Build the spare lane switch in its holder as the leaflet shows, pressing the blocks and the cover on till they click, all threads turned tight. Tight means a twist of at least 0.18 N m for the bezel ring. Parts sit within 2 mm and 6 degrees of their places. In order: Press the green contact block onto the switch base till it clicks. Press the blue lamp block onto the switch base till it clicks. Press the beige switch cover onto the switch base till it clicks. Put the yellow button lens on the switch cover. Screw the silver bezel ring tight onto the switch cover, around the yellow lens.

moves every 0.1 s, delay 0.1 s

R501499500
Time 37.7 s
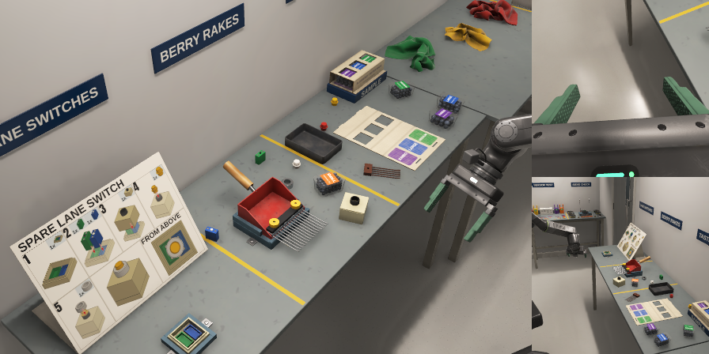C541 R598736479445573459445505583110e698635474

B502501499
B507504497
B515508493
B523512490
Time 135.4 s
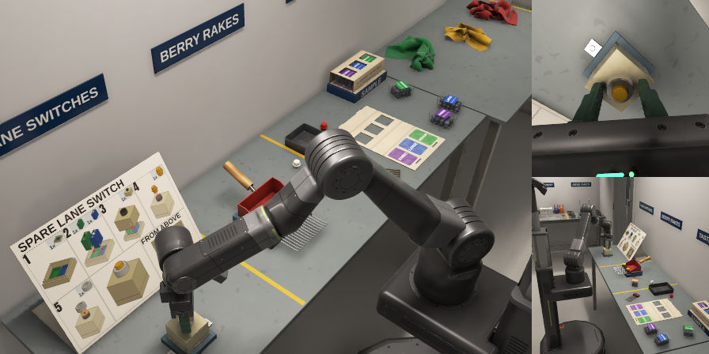C541 R451775441501600497514497401047e529668452

R501499501500467501500
R501499500500456502500
R501499500500462501500
R501499500500474501500
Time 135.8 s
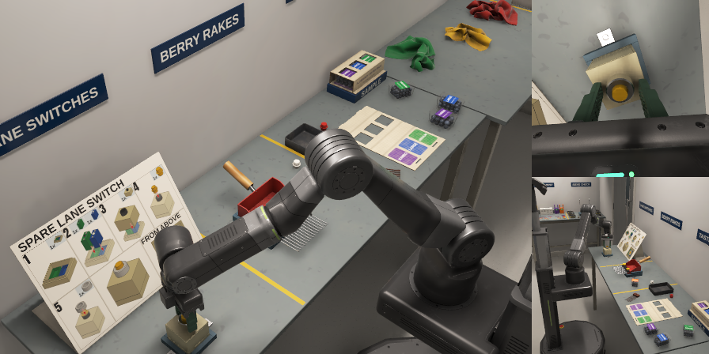C541 R451775441501600498562498421047e529668452

R501499500499481501500
R501499500499482500500
R501499500500482500500
R501499500500480501500
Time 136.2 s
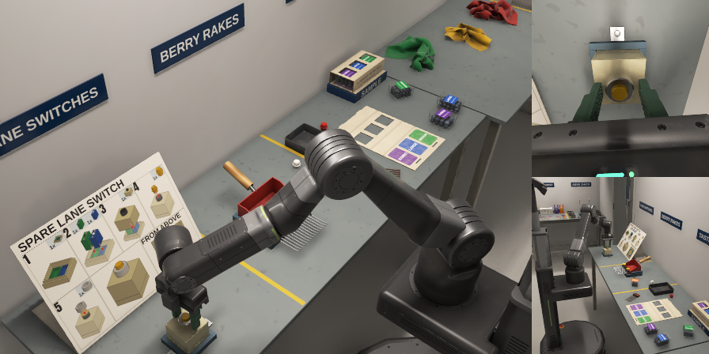C541 R451775441501600497583497444047e529668452

R501499500500467501500
R501499501500453501500
R501500501499447502500
R501499500499446502500
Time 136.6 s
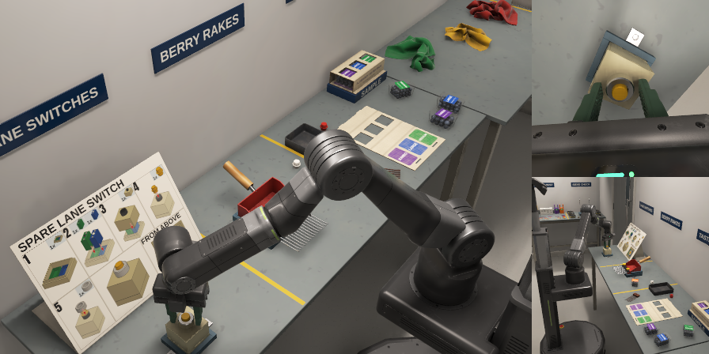C541 R451775441501600498600499497047e529668452

R502499500500445502500
R501499500500447501460
R501499500499457501460
R501499500499469501460
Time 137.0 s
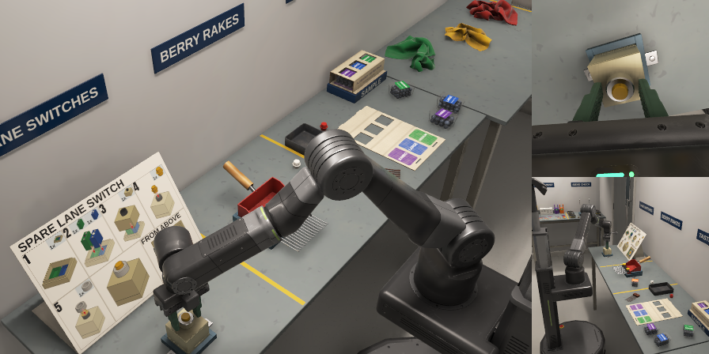C541 R451775441501600498572501570047e529668452

R501499501500483501500
R501499500500494500490
R501499500500500500490
R501499500500501500490
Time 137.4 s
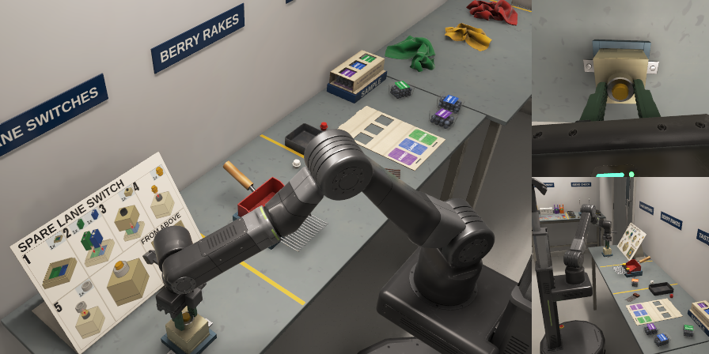C541 R451775441501600497555501584035e529668452

hold
hold
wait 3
R501499500500523500500
R501499500500547499500
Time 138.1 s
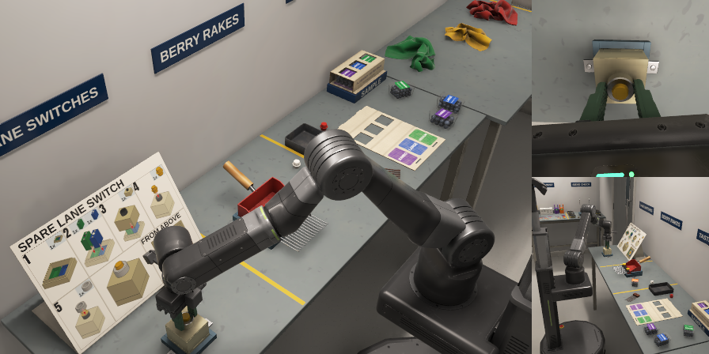C541 R451775441501600497559501581035e529668452

R502499501501555499500
R502499501501555498500
R502499500501556498500
R501499500501556498500
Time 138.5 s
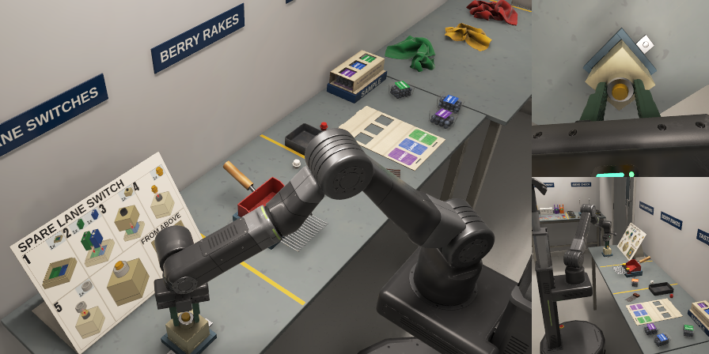C541 R450775441500600497599500511035e529667452

R502500500500556498500
R502500500500556498500
R502500500500556497500
R503500500500556497500
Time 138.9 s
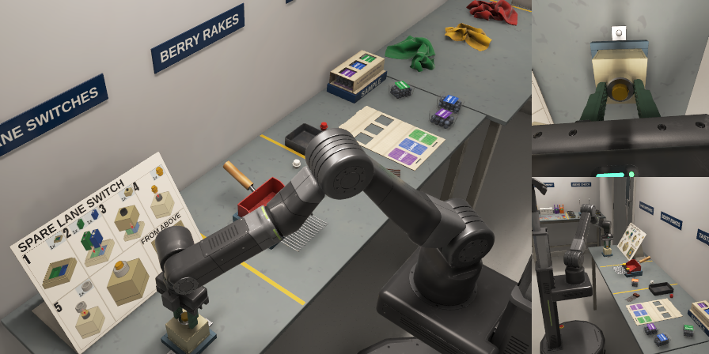C541 R450775442500600498574499432035e529667452

R503500500499556498500
R503499499499556498500
R502499499499556498500
R502500499499555498500
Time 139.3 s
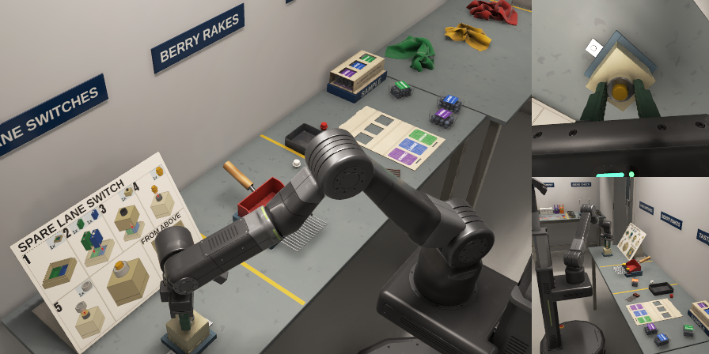C541 R450775442500600499498499400035e529667452

R502499499499555498500
R502499499499556498500
R501499499500556498500
R501499500500556499500
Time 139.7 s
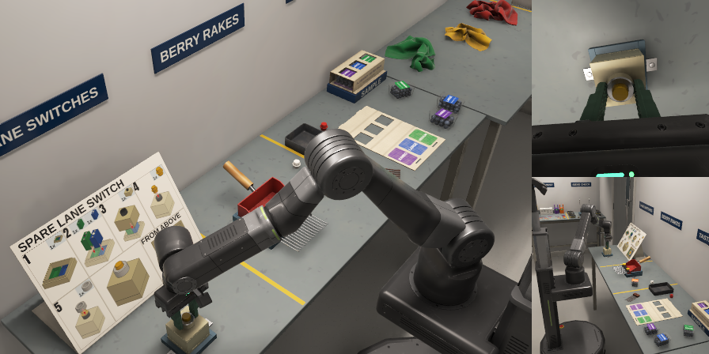C541 R451775442501600498424499435035e529668452

R502499500500556499500
R502499500500555499500
R502499500500547498500
R502499500500538498500
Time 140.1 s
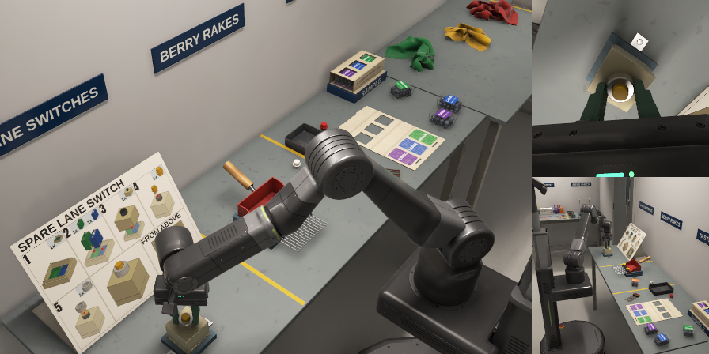C541 R450775442500600497401501512035e529668452

R502499500500535498500
R502499500500533498500
R502499500500521499500
hold
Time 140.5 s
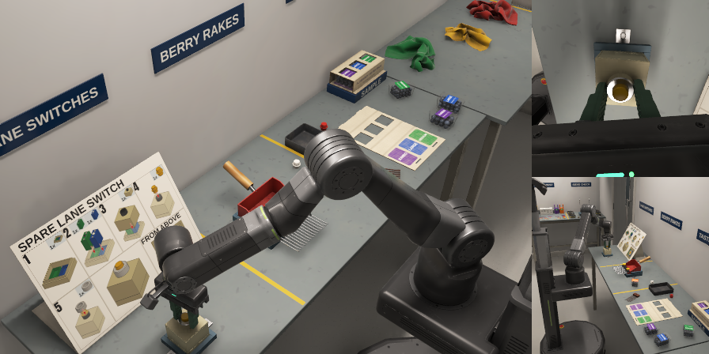C541 R450775442501600497417502556035e529668452

R502499500500503499500
hold
hold
R502499500500502500521
hold
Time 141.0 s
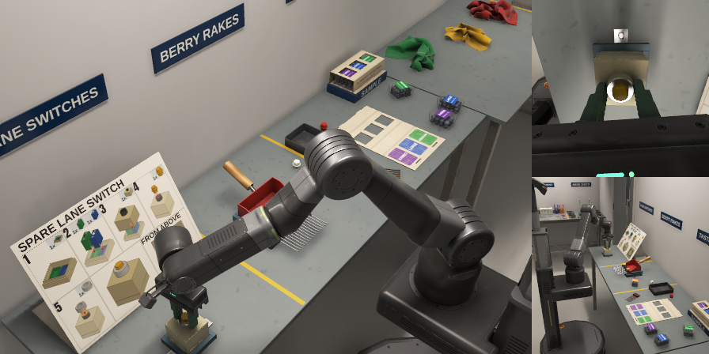C541 R450775442501600497419502558035e529668452

hold
hold
R501498500
R501491500
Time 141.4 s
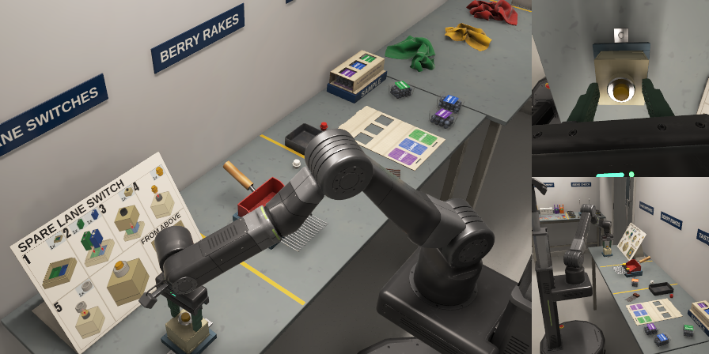C541 R451775441501600497419502559056e529668452

R502482500500501500500
R505473500498503503500
R509468500495506506500
R514472501493509509500
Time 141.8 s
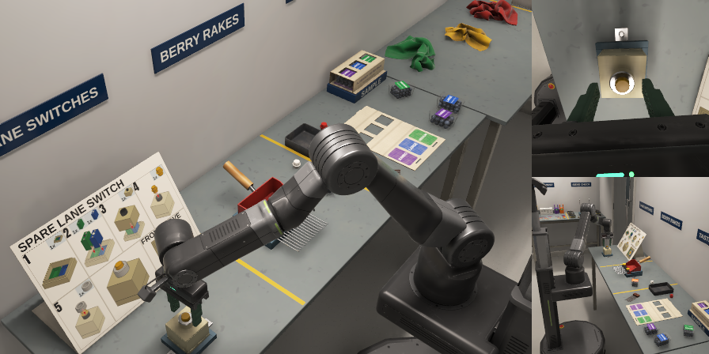C541 R451768441499600496421502561056e532664453

R516480502493510511500
R518484502493511512500
R518485502493511513500
R519485503494509515500
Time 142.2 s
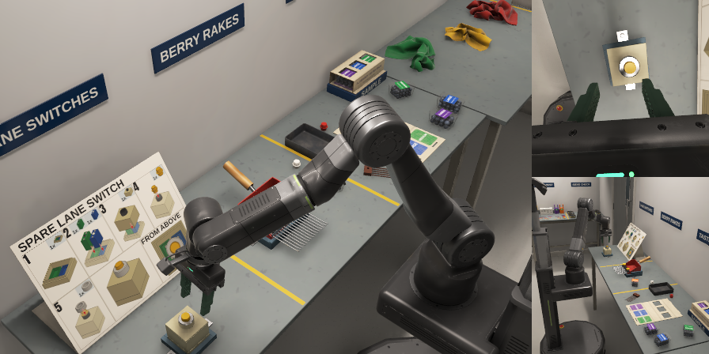C541 R458759442482598487431497572056e546651458

R520485505496506516500
R519484506499502517500
R518485506502498517500
R515487506505494516500
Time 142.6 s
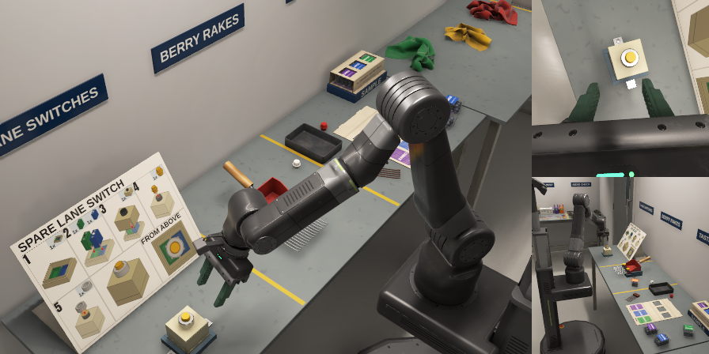C541 R466752444458589484440486579056e562642462

R513489505506491514500
R510491504506490511500
R508493504505491508500
R506495503504493506500
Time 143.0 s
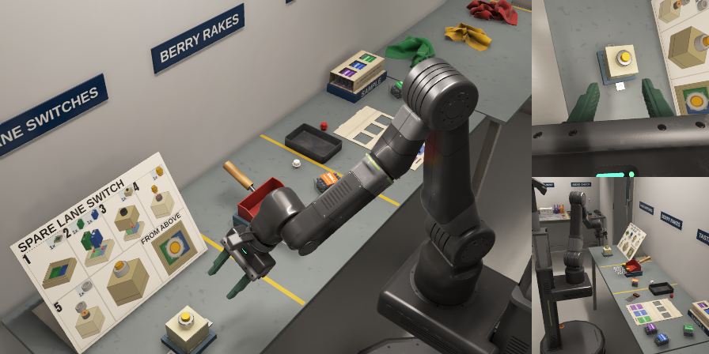C541 R471747446442580485436467569056e572638464

R504496502502495504500
R503498501501498502500
hold
hold
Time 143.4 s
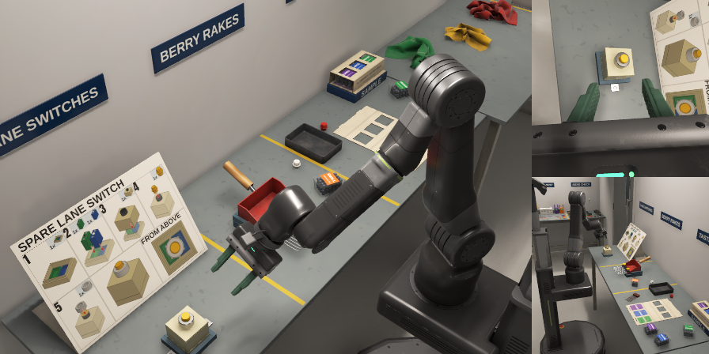C541 R473746446438577483433460563056e574637465

hold
hold
R500499501
R500499502
hold
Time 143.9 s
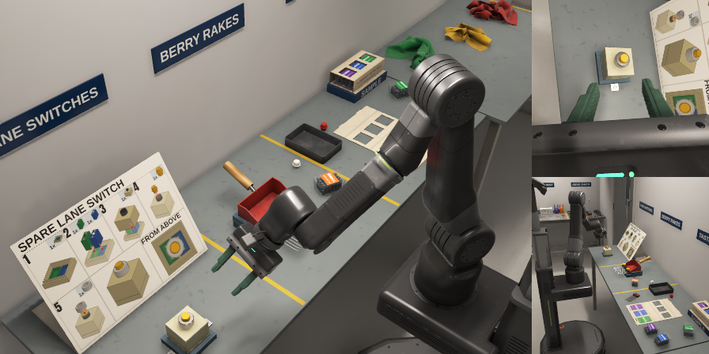C541 R473746446438577484433460563056e574637465

hold
hold
hold
hold
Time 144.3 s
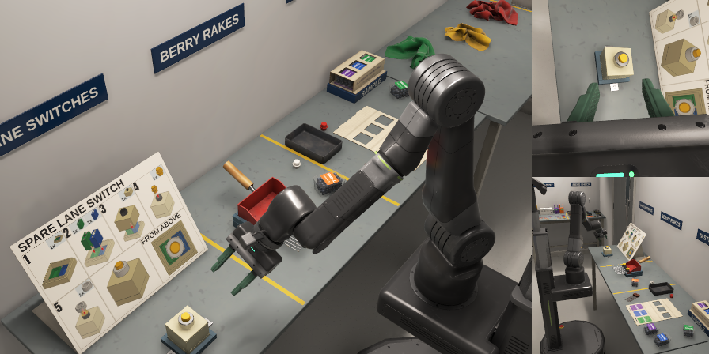C541 R473746447438577484433460563056e574637465

hold
hold
hold
hold
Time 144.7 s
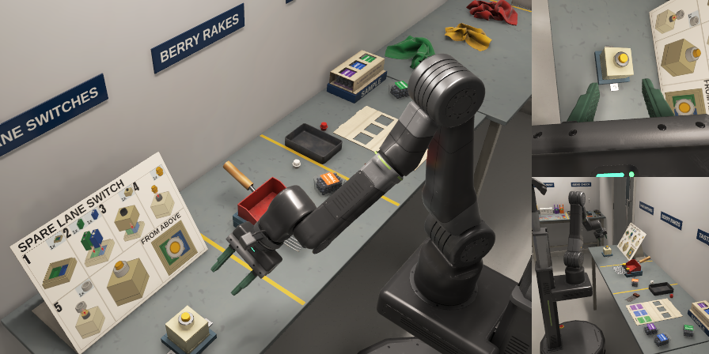C541 R473746447438577484433460563056e574637465

done
